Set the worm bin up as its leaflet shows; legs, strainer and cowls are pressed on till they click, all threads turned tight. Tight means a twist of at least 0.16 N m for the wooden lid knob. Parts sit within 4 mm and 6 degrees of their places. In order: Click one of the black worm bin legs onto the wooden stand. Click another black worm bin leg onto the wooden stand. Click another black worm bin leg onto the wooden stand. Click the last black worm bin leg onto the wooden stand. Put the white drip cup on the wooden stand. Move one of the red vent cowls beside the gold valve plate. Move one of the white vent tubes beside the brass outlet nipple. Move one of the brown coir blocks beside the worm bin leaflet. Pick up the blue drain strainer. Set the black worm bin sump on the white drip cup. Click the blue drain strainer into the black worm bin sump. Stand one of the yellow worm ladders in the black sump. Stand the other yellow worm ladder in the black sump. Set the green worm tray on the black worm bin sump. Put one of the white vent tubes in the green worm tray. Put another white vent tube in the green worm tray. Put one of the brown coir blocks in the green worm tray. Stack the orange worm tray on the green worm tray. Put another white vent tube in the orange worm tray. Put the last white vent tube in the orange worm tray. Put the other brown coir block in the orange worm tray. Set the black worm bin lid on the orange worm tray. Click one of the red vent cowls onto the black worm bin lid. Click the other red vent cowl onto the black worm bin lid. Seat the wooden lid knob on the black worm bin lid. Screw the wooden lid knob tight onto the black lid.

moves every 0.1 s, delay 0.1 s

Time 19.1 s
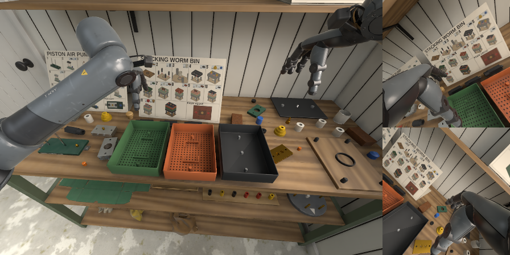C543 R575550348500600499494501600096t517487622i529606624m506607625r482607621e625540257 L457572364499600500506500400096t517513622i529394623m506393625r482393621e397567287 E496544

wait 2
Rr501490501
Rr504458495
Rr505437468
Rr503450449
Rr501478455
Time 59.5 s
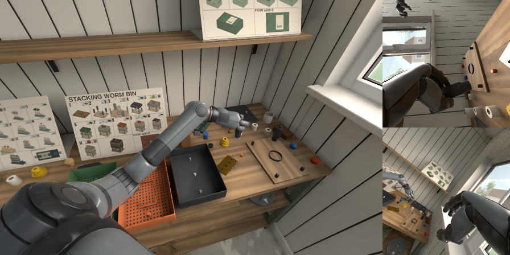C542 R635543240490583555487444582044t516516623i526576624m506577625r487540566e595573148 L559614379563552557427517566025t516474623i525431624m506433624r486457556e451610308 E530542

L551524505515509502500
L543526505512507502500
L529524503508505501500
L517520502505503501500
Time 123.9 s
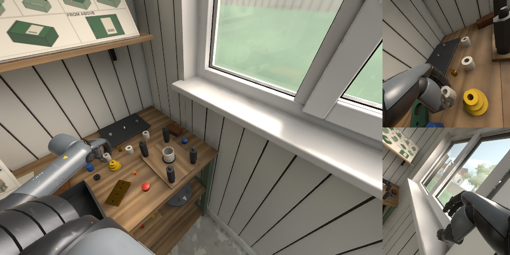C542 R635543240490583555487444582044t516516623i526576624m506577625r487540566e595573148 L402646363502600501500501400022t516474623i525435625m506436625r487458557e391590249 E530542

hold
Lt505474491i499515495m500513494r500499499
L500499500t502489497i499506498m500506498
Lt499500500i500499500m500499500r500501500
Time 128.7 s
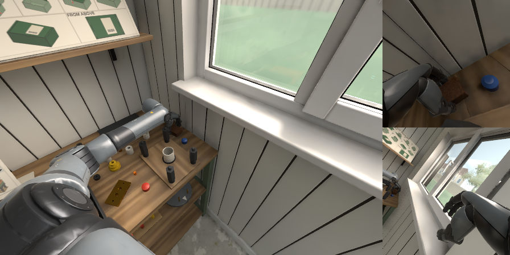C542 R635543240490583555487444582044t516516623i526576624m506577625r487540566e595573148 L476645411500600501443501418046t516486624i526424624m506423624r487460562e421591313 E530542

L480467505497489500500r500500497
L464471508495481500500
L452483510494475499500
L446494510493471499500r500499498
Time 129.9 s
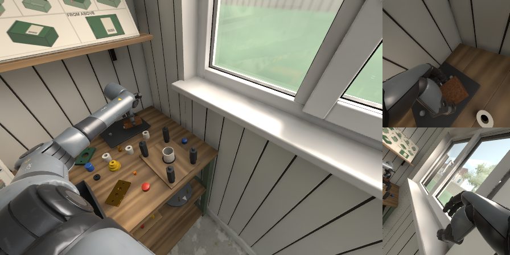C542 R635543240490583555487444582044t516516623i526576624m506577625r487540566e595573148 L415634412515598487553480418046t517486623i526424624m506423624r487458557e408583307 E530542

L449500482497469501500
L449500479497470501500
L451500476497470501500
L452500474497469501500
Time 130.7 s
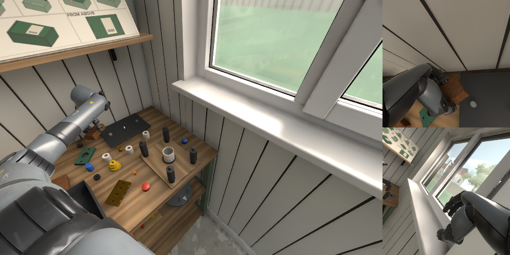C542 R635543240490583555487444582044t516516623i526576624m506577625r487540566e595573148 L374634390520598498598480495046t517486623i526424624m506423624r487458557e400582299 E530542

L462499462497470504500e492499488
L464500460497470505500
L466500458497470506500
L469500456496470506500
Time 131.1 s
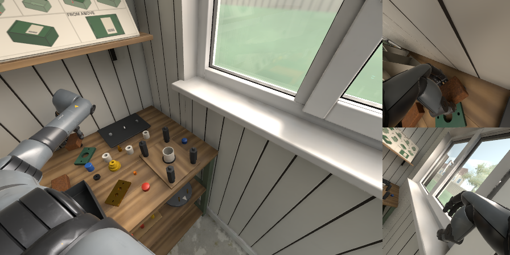C542 R635543240490583555487444582044t516516623i526576624m506577625r487540566e595573148 L357633374513599503591487540046t517486623i526424624m506423624r487458557e397582293 E530542

L471501454496470506500
L474504454495471507500
L480512460495475506500e499504492
L486522469496481505500
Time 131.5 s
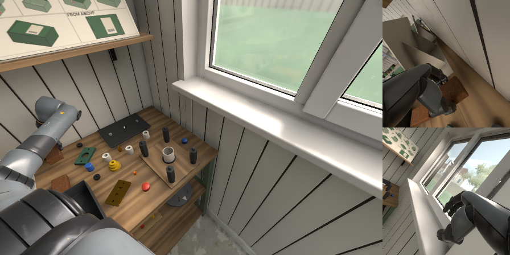C541 R635543240490583555487444582044t516516623i526576624m506577625r487540566e595573149 L345637353502600501564498577046t517486623i526424624m506424624r487458557e395584289 E530542

L492526482498489503500
L497524492499495501500
L500513498
L500504499
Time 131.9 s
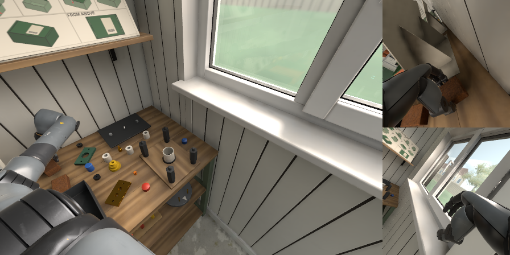C542 R635543240490583555487444582044t516516623i526576624m506577625r487540566e595573148 L343645350500600499558501581046t517486623i526424624m506424624r487458557e397587289 E530542

L500500499500500501500
hold
hold
hold
L500502500
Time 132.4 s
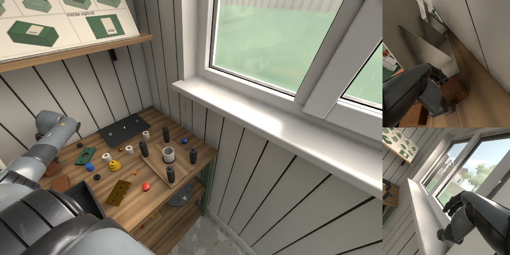C542 R635543240490583555487444582044t516516623i526576624m506577625r487540566e595573148 L343645350499600499558501581046t517486623i526424624m506424624r487458557e397587289 E530542

L500504500
L500505500
L501506500
L501506500
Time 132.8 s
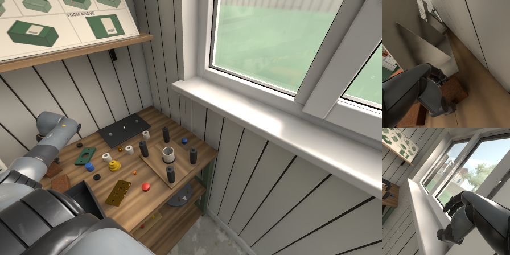C542 R635543240490583555487444582044t516516623i526576624m506577625r487540566e595573148 L343647349499600499558501581046t517486623i526424624m506423624r487458557e398588289 E530542

L500500500
hold
hold
hold
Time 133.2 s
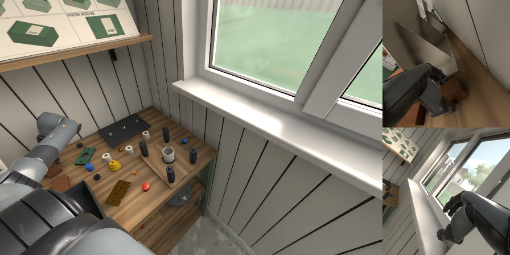C541 R635543240490583555487444582044t516516623i526576624m506577625r487540566e595573149 L343647350499600499558501581046t517486623i526424624m506423624r487458557e397588289 E530542

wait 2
L500500501t504470494i499514498m500516496
Lt502485498i499507499m500508498
L500499500t499500500i500501500m500501500
Lt499501500i500499500m500499500
Lt500501500i500498500m500498500
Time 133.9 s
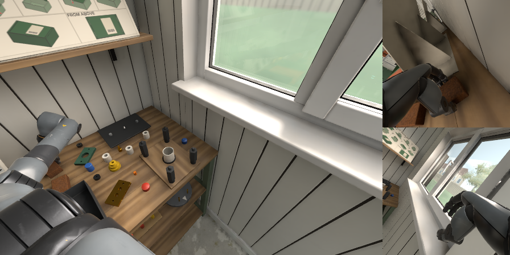C542 R635543240490583555487444582044t516516623i526576624m506577625r487540566e595573148 L343647350499600499558501581049t517488624i526423625m506423624r487458557e398588289 E530542

Lt500501500i500498500m500498500
L501497501t500502500i500497500m500497500
L502486503500502500500t500508500i501492500m500492500r500501504
L504475508499507502500t500507500i501492500m500492500r500502506
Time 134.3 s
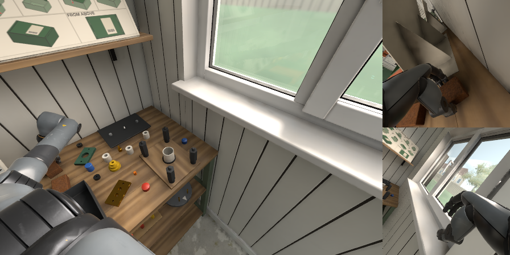C542 R635543240490583555487444582044t516516623i526576624m506577625r487540566e595573148 L343646350499600499558501581054t517490624i527420625m506419625r487458557e397587289 E530542

L511474519497516505500t500504500r500502506
L519478529496525507500r500501505
L528478534496530506500t500499500i500499500m500499500r500500504
L535477533496531504500e493488498
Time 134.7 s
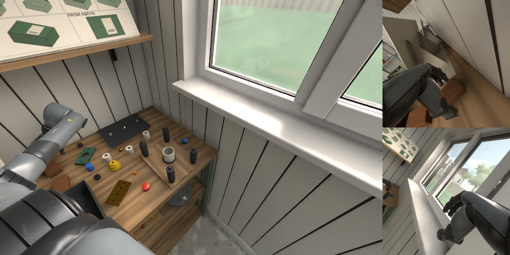C541 R635543240490583555487444582044t516516623i526576624m506577625r487540566e595573149 L349635359491600496578510561066t517496624i527413625m506413624r487460564e395584288 E530542

L541477530496530501500
L548479527496531499500
L553483525497531497500
L555487523497531496500e497492500
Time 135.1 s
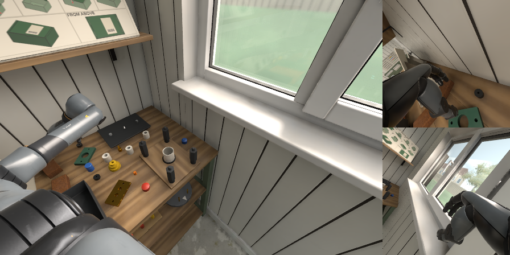C541 R635543240490583555487444582044t516516623i526576624m506577625r487540566e595573149 L368626372487599495597514519066t517495624i527412625m506412624r487460566e393580288 E530542

L557489521497531496500e497490501
L557489518497530496500
L558489516497530495500
L559490515498531495500
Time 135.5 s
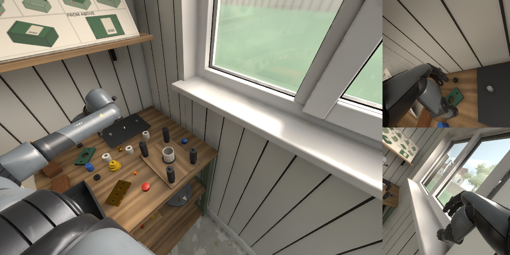C542 R635543240490583555487444582044t516516623i526576624m506577625r487540566e595573148 L393621380489599495596509473066t517495624i527412625m506412624r487460566e392577289 E530542

L560490513498530495500e501494507
L560491511497529495500e502493509
L560492510497529495500e505495512
L560494509497528495500e507497514
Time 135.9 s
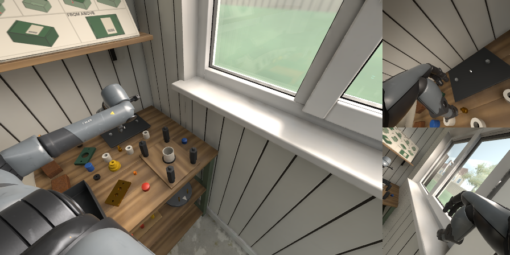C542 R635543240490583555487444582044t516516623i526576624m506577625r487540566e595573148 L419617385493600494574502433066t517495624i527412625m506412624r487460566e394574294 E530542

L561496507497526495500e509498517
L562497506497525495500
L563498506498525496500
L563500505498524496500
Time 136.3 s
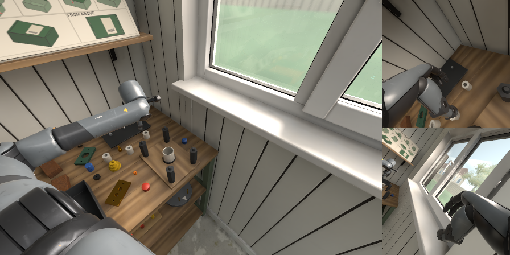C542 R635543240490583555487444582044t516516623i526576624m506577625r487540566e595573148 L446615388495600492543494410066t517495624i527412625m506412624r487460566e399574302 E530542

L562503504499522496500
L561507504500521495500
L559514504502521495500
L556522504504519496500
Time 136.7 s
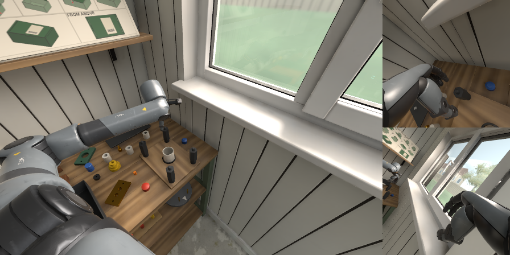C542 R635543240490583555487444582044t516516623i526576624m506577625r487540566e595573148 L472618389497600492510492401066t517495624i527412625m506412624r487460566e408580310 E530542

L548529503505515496500
L538532503505511497500
L524530502504507498500
L513525501
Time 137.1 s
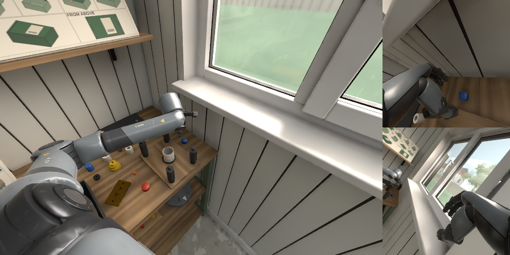C542 R635543240490583555487444582044t516516623i526576624m506577625r487540566e595573148 L491630390499600498489498401066t517495624i527412625m506412624r487460566e416588312 E530542

L505515501501501499500
hold
hold
hold
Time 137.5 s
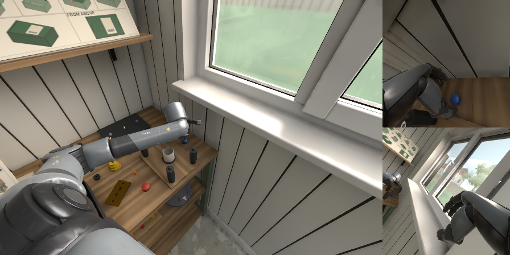C542 R635543240490583555487444582044t516516623i526576624m506577625r487540566e595573148 L493635391500600499487499401066t517495624i527412625m506412624r487460566e417590312 E530542

L498514501t500498500i500503500m500503500
L497528501t500495500i500505500m500505500e501507495
L497531501501499500500i500505500m500505500e501508495
L498523501t500496500i500505500m500505500
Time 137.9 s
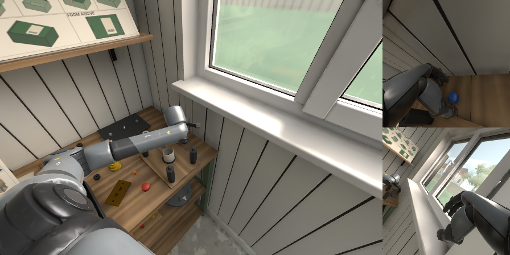C542 R635543240490583555487444582044t516516623i526576624m506577625r487540566e595573148 L493643391500600499487499401059t517492624i527416625m506416625r487460566e418592310 E530542

L499516500t500496500i500505500m500505500
L500508500t500496500i500505500m500505500
L500504500t500496500i500505500m500505500
Lt500496500i500505500m500505500
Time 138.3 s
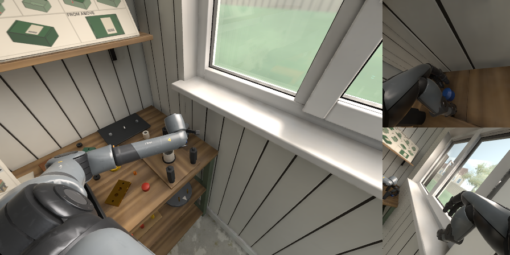C542 R635543240490583555487444582044t516516623i526576624m506577625r487540566e595573148 L492648391500600500488500401049t517487624i526422625m506422625r487460566e418594310 E530542

Lt500496500i500505500m500505500
Lt500496500i500505500m500505500
Lt500496500i500505500m500505500
Lt500496500i500505500m500505500
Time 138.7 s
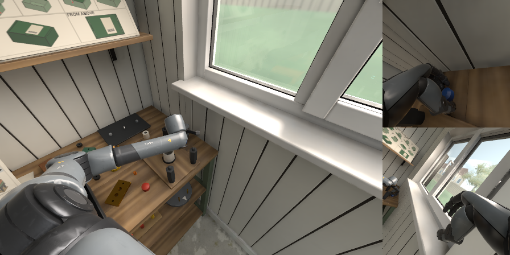C542 R635543240490583555487444582044t516516623i526576624m506577625r487540566e595573148 L492649391500600500488500401038t517483624i526428625m506428625r487460566e419594310 E530542

Lt500495500i500505500m500505500
Lt500495500i500505500m500505500
Lt500495500i500505500m500505500
Lt500495500i500505500m500505500
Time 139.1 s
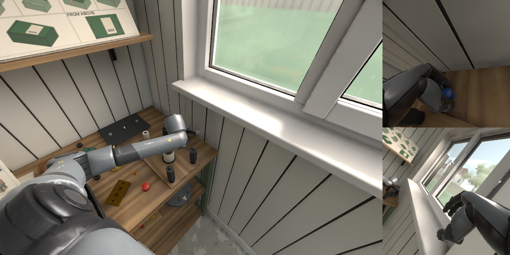C542 R635543240490583555487444582044t516516623i526576624m506577625r487540566e595573148 L492649391500600500488500401026t517477624i525434625m506434625r487460566e419594310 E530542

Lt500499500i500505500m500500499
Lt500493498i500503499m500503498
Lt501481494i499507497m500508496r500500498
Lt503470490i499512495m500513495r500500497
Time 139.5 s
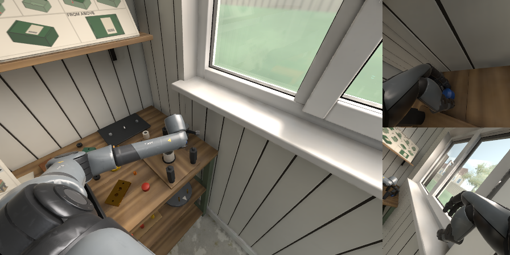C542 R635543240490583555487444582044t516516623i526576624m506577625r487540566e595573148 L492649391500600500488500401022t517475623i525437625m506436624r487460566e418594310 E530542

Lt503469489i499515494m500515494
Lr500500497
L500497500i499515495m500515494r500500497
L500486500
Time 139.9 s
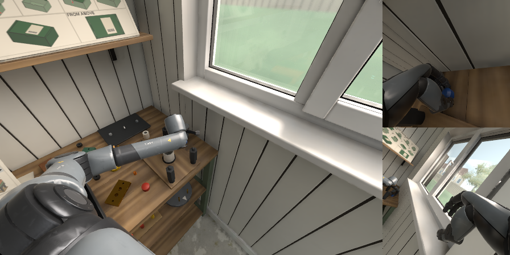C542 R635543240490583555487444582044t516516623i526576624m506577625r487540566e595573148 L492649391500600500488500401021t516474623i525437624m506436624r487460562e418594310 E530542

L500471499500501500500r500500497
L500456494500503499500
L501447487500505500500
L503447476499510500500t504471490r500499498e481474500
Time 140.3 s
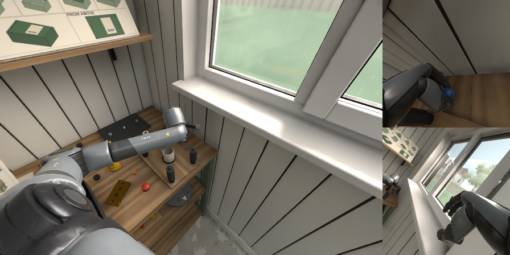C542 R635543240490583555487444582044t516516623i526576624m506577625r487540566e595573148 L492634389501600501485501401021t516474623i525437624m506436624r487460559e414587311 E530542

L505452466499515500500e477471496
L506455460500518500500
L506459457500520500500r500499499
L507459456499521500500
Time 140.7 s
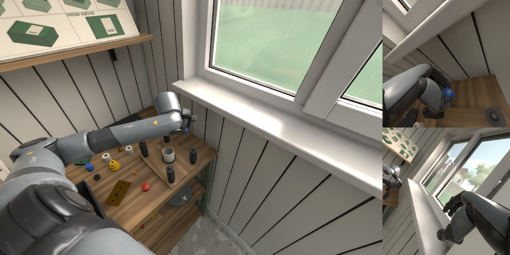C542 R635543240490583555487444582044t516516623i526576624m506577625r487540566e595573148 L495614375501600501463501407021t517474623i525437624m506436624r487459557e404576308 E530542

L508459456499523500500
L510458457499525500500
L511458460499526500500
L512459464499528500500
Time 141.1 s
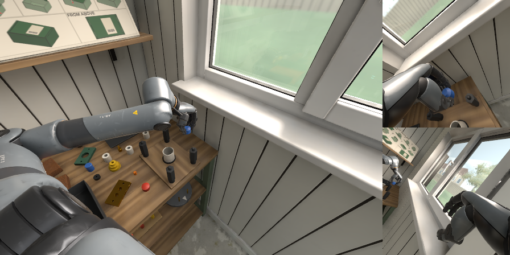C541 R635543240490583555487444582044t516516623i526576624m506577625r487540566e595573149 L499596356501600501434501425021t517474623i525437624m506436624r487458557e399566305 E530542

L513461470499529500500
L514465479500529500500e511497514
L514468488500530500500
L515473496499530500500
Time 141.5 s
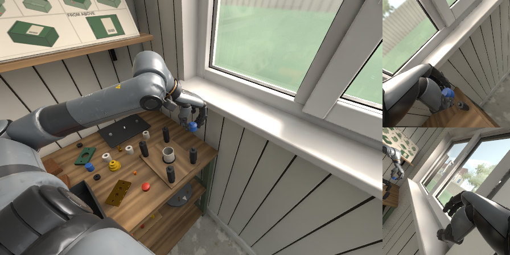C541 R635543240490583555487444582044t516516623i526576624m506577625r487540566e595573149 L504581345500600501409501459021t517474623i525437624m506436624r487458557e402564310 E530542

L516477503499529500500
L516481511499529500500
L516485516500528500500
L515490518500526499500
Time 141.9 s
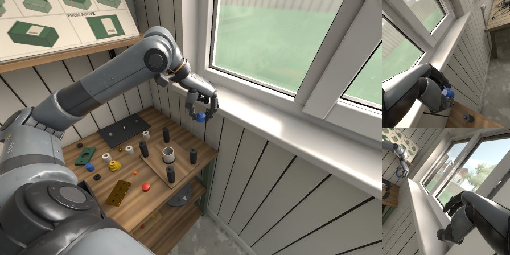C541 R635543240490583555487444582044t516516623i526576624m506577625r487540566e595574148 L511571347500600500400500502021t517474623i525437624m506436624r487458557e415563321 E530542

L513494517500522499500
L510496514500517500500
L507497511500512500500
L504498506500507500500
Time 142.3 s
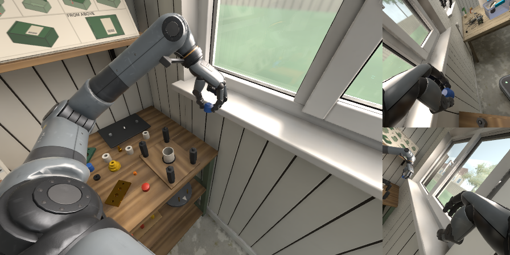C542 R635544240490583555487444582044t516516623i526576624m506577625r487540566e595574148 L516569353500600500405500531021t517474623i525437624m506436624r487458557e427564328 E530542

hold
hold
hold
hold
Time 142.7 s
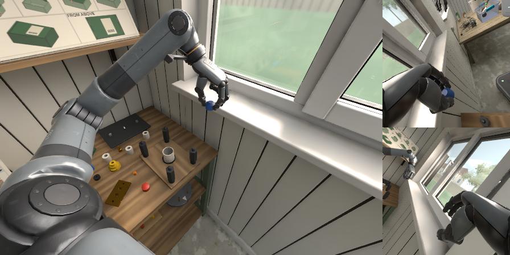C542 R635544240490583555487444582044t516516623i526576624m506577625r487540566e595574148 L516569355500600500406500535021t517474623i525437624m506436624r487458557e428564329 E530542

B500500499
B497500493
B493500480
L500500498 B488500464
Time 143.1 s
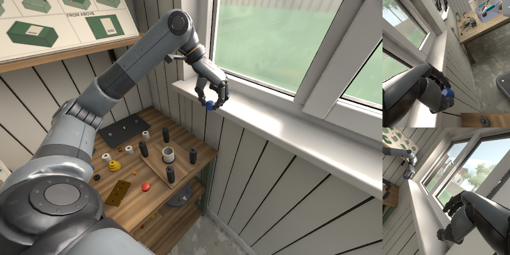C542 R635544240490583555487444582044t516516623i526576624m506577625r487540566e594573146 L516569354500600499406500535021t517474623i525437624m506436624r487458557e429564328 E530542

R500499495 B484501450
L501498496 B480501440
B477501433
R499500498 L500499499 B476502429
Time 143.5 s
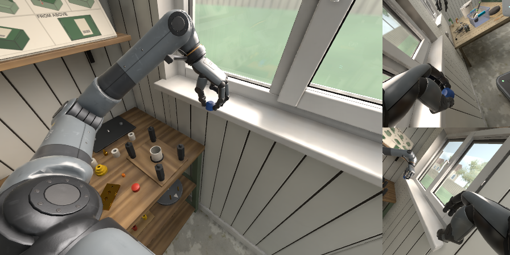C542 R635544239490583555487444582044t516516623i526576624m506577625r487540566e592574145 L517569354500600500406500535021t517474623i525437624m506436624r487458557e430564329 E530542

B475502426
L500500500 B476502428
B477502434
B479501439
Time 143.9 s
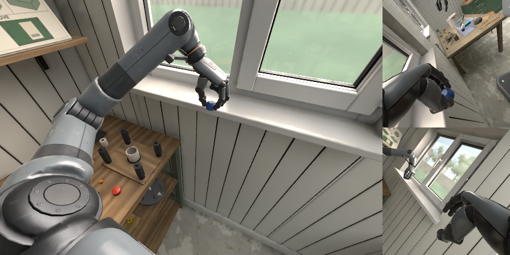C541 R635544239490583555487444582044t516516623i526576624m506577625r487540566e593574145 L517569354500600500406500535021t517474623i525437624m506436624r487458557e431564330 E530542

B482501449
L498501502 B486501460
R499500503 B491501473
L499501502 B496500488
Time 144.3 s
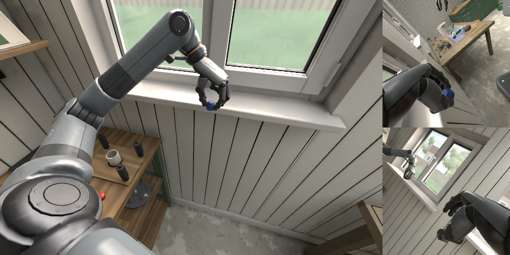C541 R635543239490582556487443581044t516516623i526576624m506577625r487540566e594574148 L517569355500600500406500535021t517474623i525437624m506436624r487458557e429564330 E530542

R500500504 L499501502 B499500501
R500500504 B500500511
B500500521
L498499500 B500500530
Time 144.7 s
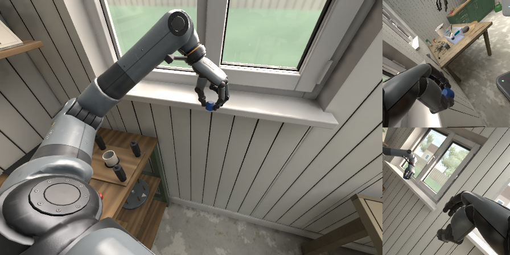C542 R635544240490583555487444582044t516516623i526576624m506577625r487540566e596574149 L516569354500600500406500535021t517474623i525437624m506436624r487458557e427564328 E530542

R499499500 B500500539
B500500547
L499501501 B500500555
B500500561
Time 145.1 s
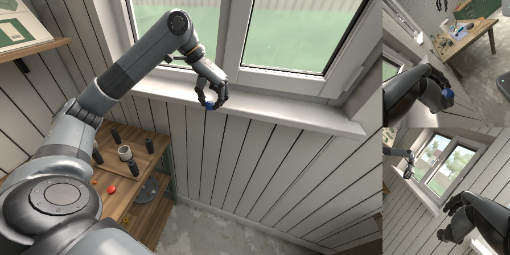C541 R635543240490583555487444582044t516516623i526576624m506577625r487540566e597574151 L516569355500600500406500535021t517474623i525437624m506436624r487458557e425564327 E530542

R499500501 B500500567
B500500572
B500500576
L499500500 B500500580
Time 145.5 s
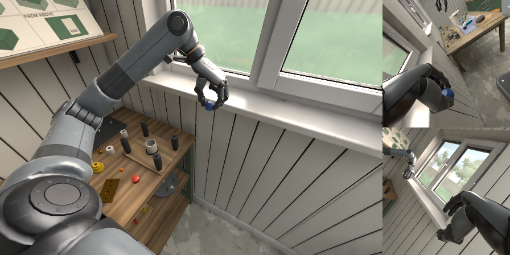C542 R635544240490583555487444582044t516516623i526576624m506577625r487540566e597574152 L516569355500600500406500535021t517474623i525437624m506436624r487458557e424564327 E530542

B500500582
B500500583
B500500583
B500500582
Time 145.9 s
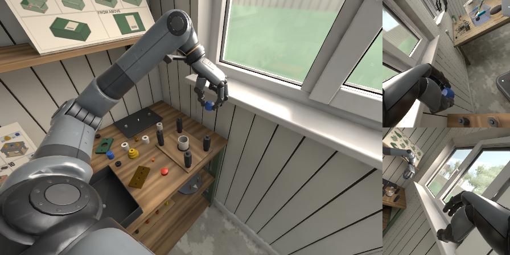C542 R635544240490583555487444582044t516516623i526576624m506577625r487540566e597574152 L516569355500600500406500535021t517474623i525437624m506436624r487458557e424564326 E530542

R500500500 B500500580
B500500575
B500500571
B499500566
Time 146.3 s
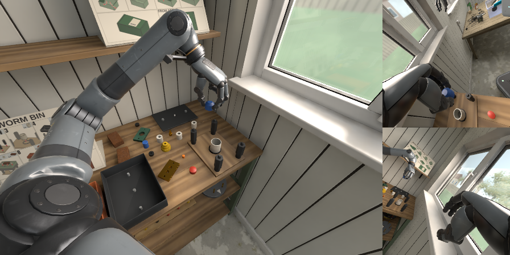C542 R635544240490583555487444582044t516516623i526576624m506577625r487540566e597573151 L516569355500600500406501535021t517474623i525437624m506436624r487458557e425564327 E530542

B499500560
R500499498 B500500553
B500500545
L501500500 B500500537
